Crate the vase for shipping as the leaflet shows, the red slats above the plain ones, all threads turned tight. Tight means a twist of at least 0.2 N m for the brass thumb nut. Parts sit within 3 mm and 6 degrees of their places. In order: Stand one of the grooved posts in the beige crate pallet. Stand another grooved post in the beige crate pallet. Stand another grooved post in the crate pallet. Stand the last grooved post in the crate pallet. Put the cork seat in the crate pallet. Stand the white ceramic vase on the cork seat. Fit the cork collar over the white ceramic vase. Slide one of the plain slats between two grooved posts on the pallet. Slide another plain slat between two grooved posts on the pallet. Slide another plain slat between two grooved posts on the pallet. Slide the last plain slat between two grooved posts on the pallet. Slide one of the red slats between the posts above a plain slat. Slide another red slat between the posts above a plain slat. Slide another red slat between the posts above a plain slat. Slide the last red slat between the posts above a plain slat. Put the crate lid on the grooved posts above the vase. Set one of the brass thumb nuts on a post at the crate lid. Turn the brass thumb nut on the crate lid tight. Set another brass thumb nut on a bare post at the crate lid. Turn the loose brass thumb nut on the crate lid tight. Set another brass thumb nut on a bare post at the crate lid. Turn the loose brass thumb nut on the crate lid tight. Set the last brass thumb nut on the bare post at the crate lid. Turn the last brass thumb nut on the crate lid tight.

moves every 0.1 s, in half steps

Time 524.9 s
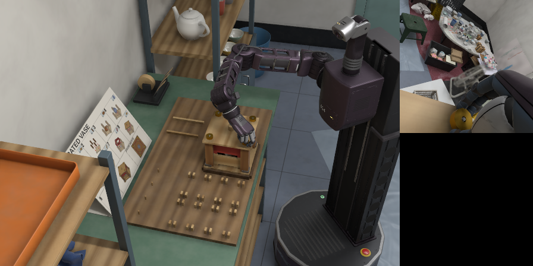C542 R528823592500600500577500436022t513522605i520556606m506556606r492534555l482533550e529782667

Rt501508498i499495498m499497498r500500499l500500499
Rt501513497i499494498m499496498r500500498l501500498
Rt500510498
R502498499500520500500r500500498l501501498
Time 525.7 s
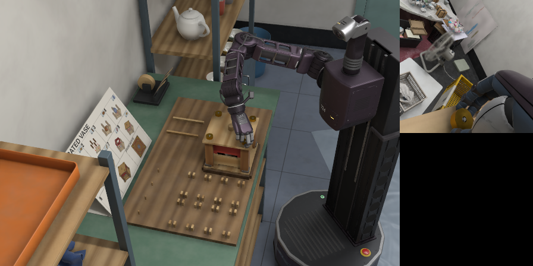C542 R528823592500600501529501404019t512524604i520555605m505557605r492534551l482533546e532773678

R503498498497592500500t502512497r500500498
R503498498498582501500r500501498l500501498e547396479
R502498499500578500500m500494497r500501498e546406465
R502498499500576500500e527448469
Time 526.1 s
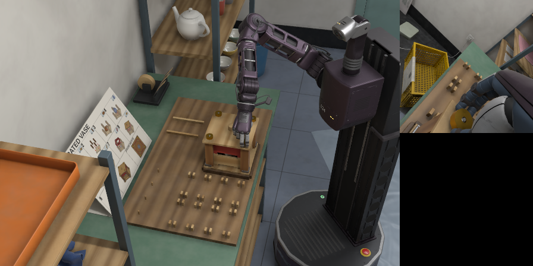C542 R529823592500600500468500405019t512523604i521554605m505556605r492535548l482534544e541753675

R502498499500578500500e504492478
R502498499500584500500
R500498497500598500500i498493498r500501499l500501499
R502498496498610501500
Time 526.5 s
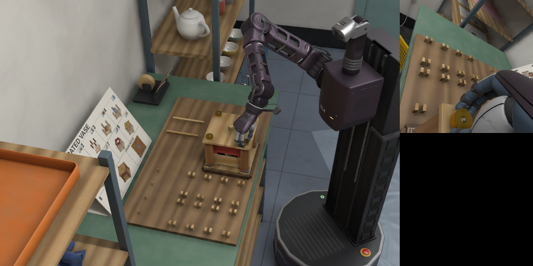C542 R529823592501600501420501440019t512524604i521555606m505556605r492535548l482534543e542750667

R500498497500614503500
R502498499501616502500e537474393
R502498499500616500500e549474389
R502498499501602502500t501508498i499496499m500497499e551480406
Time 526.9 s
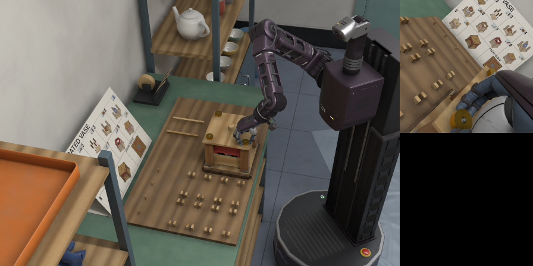C542 R529823591500600500402500518019t512523604i520554605m505556605r492536547l482535542e549745646

R502498499501564502500t500501500i500499500m500499500e536490440
R502498499500526500500t500498500i500502500m500502500
R503498500500498500500t500496500i500504500m500503500
R503500500500472500500t501494500i500508500m500506500r500499501l500500501e500490517
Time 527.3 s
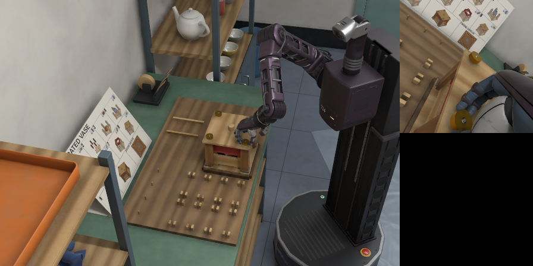C542 R528823591500600500410500544024t512521605i520557606m505558605r492536547l482535542e554744639

R503500500500434500500i500506500r500498503l500499503
R503500500500402500500m500502500r500499505l500498505e460506586
R504498502500390500500r500499504l500499503e444526608
R500500503499390498500
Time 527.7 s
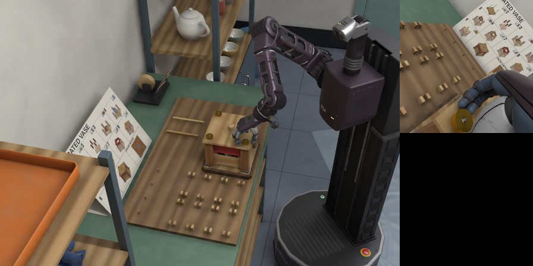C542 R529823591500600501401500486033t512516605i520563606m505562605r492534552l482533547e547745653

R500500500499390498500r500500502l501500501
R502500499500392500500r500500502e476532590
R503500500500398500500l501499502
R503498500497404500500r500500502l500499502
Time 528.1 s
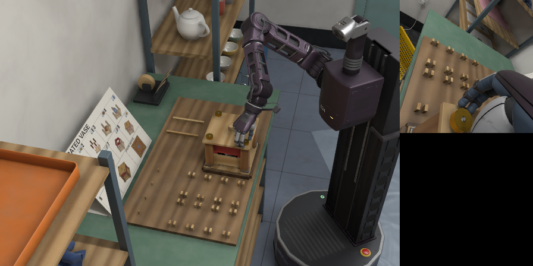C542 R529823592500600501438501421034t512516605i520563606m505562605r492534554l482533548e542752671

R502498499497410500500
R499498498497416500500l500500501
R499500498500416500500
R499500498500408500500
